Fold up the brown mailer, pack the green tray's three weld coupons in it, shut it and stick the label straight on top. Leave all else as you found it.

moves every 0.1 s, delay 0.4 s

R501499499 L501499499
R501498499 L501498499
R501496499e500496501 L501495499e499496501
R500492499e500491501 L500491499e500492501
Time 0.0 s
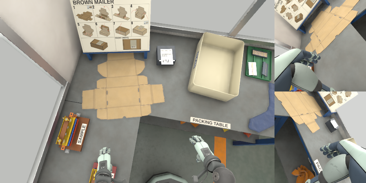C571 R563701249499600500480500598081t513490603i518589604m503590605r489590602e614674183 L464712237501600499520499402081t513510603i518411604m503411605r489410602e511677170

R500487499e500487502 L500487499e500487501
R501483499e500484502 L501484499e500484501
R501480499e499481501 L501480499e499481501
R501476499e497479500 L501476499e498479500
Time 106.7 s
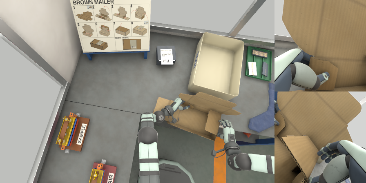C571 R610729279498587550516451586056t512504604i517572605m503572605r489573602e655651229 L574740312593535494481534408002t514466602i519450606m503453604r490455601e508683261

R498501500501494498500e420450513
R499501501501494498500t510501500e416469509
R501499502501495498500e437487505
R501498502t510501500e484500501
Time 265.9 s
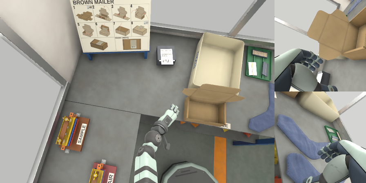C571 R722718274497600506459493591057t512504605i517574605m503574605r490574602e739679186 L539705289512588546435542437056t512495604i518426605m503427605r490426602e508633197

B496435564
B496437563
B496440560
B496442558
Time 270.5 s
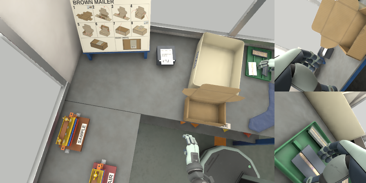C571 R707745377496600507405494531055t512505605i517573605m503573605r490574602e755672308 L557705256484588545483542411056t512495604i518426605m503427605r490426602e584633163

R502498502t501501500
R501498504
R500498504
R498498502t500501500
hold
R498499500
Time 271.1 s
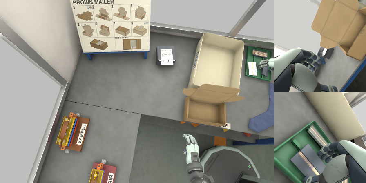C571 R707745378496600507405494531055t513505605i517573605m503573605r490574602e754672308 L557705256484588545483542411056t512495604i518426605m503427605r490426602e584633163

R498499500t500502500
R498499499
R498499499t500503500
hold
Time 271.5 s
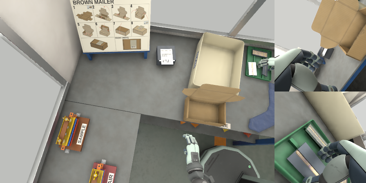C571 R707745379496600507405494531056t513505604i517573605m503573605r490574602e753672309 L557705256484588545483542411056t512495604i518426605m503427605r490426602e584633163

Rt500503500
hold
Rt500504500
hold
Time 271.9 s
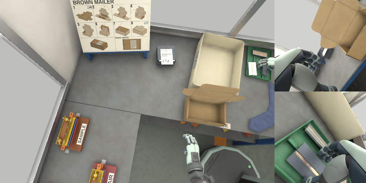C571 R706745379496600507405494531055t513505604i517573605m503573605r490574602e753672309 L557705256484588545483542411056t512495604i518426605m503427605r490426602e584633163

hold
R499499498
R498499498
R498499498
R498499498
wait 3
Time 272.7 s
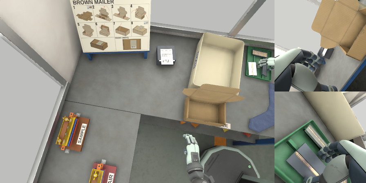C571 R706745379496600507405494531055t512505604i517573605m503573605r490574602e753672309 L557705256484588545483542411056t512495604i518426605m503427605r490426602e584633163

R501499498
hold
R501499498
R501499498
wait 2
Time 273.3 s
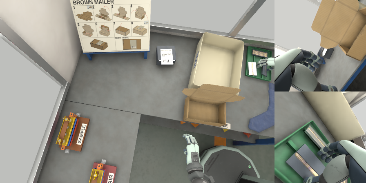C571 R706745379496600507405494531054t512506604i517573605m503573605r490574602e753672309 L557705256484588545483542411056t512495604i518426605m503427605r490426602e584633163

R502499498t502501501
R503499498
R503502498
R502504499t501499500
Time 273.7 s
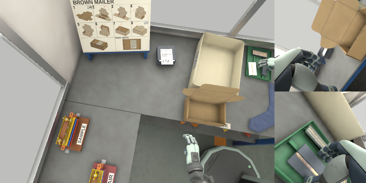C571 R706745378496600507405494531053t512507604i517573605m503573605r490574602e753672309 L557705256484588545483542411056t512495604i518426605m503427605r490426602e584633163

R501503499
hold
Rt500499500
Rt500498500
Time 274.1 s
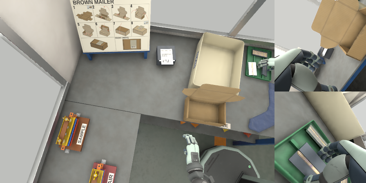C571 R707745378496600507405494531053t513508605i517573605m503573605r490574602e754672309 L557705256484588545483542411056t512495604i518426605m503427605r490426602e584633163

hold
R500502500
R499501501
Rt499498499
R499500500
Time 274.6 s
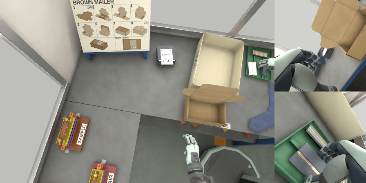C571 R707745378496600507405494531054t513507605i517573605m503573605r490574602e753672309 L557705256484588545483542411056t512495604i518426605m503427605r490426602e584633163

hold
R499500499t499501500
R498500499
Rt499502501
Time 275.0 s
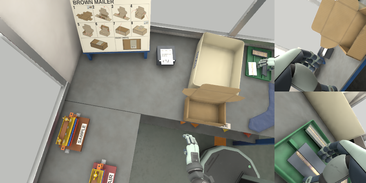C571 R706745379496600507405494531056t514504604i517573605m503573605r490574602e753672309 L557705256484588545483542411056t512495604i518426605m503427605r490426602e584633163

Rt499503501
Rt499504501
Rt499505500
R500500499
R501499499t499506500
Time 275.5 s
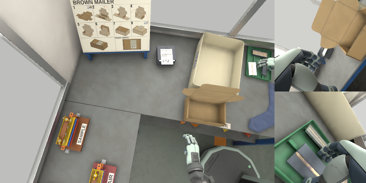C571 R706745379496600507405494531058t513503604i517573605m503573605r490574602e753672309 L557705256484588545483542411056t512495604i518426605m503427605r490426602e584633163

hold
R501499499t499505500
Rt499505500
hold
hold
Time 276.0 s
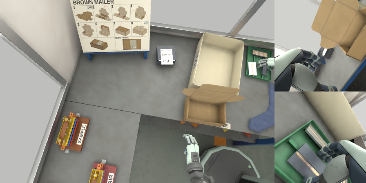C571 R706745379496600507405494531055t513505604i517573605m503573605r490574602e753672309 L557705256484588545483542411056t512495604i518426605m503427605r490426602e584633163

hold
R501497497500499500500
R502495496500498500500
R502496497
Rt501498500
Rt501497500
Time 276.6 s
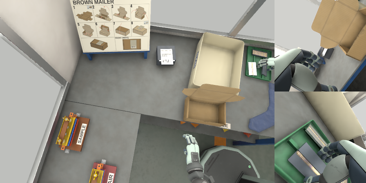C571 R706745379496600507405494531054t512506604i517573605m503573605r490574602e753672309 L557705256484588545483542411056t512495604i518426605m503427605r490426602e584633163

hold
R499499499500500499500t500498500
R496499500498500493500
R492500502496500487500
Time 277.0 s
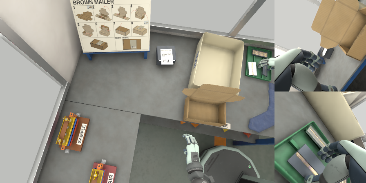C571 R707744378496600507405494529052t512508604i517573605m503573605r490574602e754672309 L557705256484588545483542411056t512495604i518426605m503427605r490426602e584633163

R489501502495500484500
R489502502496500485500
R493501501498500491500i500502500
R497502500
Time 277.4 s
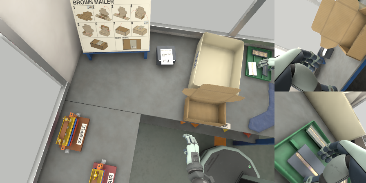C571 R706744379503600504404501529054t513506604i517573605m503573605r490574602e748670312 L557705256484588545483542411056t512495604i518426605m503427605r490426602e584633163

R497503500i501505500m500505500
R497503500i501506500m500506500
R496502500i501507500m500507500
R496502500m500508500
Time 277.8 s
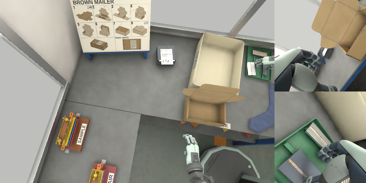C571 R703744379519598500406518529051t512506604i517569605m503569605r490574602e738669315 L557705256484588545483543411056t512495604i518426605m503427605r490426602e584633163

Ri500508500
Rm500507500
Ri500508500m500508500
hold
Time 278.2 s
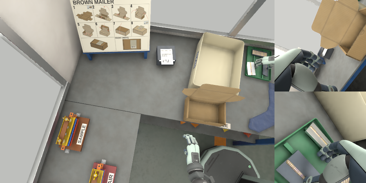C571 R702744380519598500406518529052t512506604i518570605m503570605r490574602e737669315 L557705256484588545483542411056t512495604i518426605m503427605r490426602e584633163

hold
Ri501508499
R498502499m499505500
R499499499501500502500
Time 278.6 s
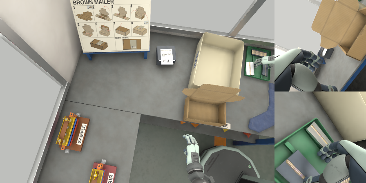C571 R702744380519598500406518529054t512506604i517572605m504573605r490574602e737669315 L557705256484588545483542411056t512495604i518426605m503427605r490426602e584633163

R501496498502500506500
R503494498504500512500i500502500
R506494496505500517500i499496501
R508495495506500518500i499494501m500497500
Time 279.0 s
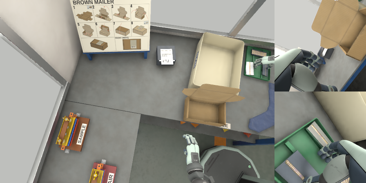C571 R702744380518598500406517529057t512506604i518577605m503574605r490574602e738669315 L557705256484588545483542411056t512495604i518426605m503427605r490426602e584633163

R507496496506500517500m500495500
R503499498503500511500
hold
R497500500
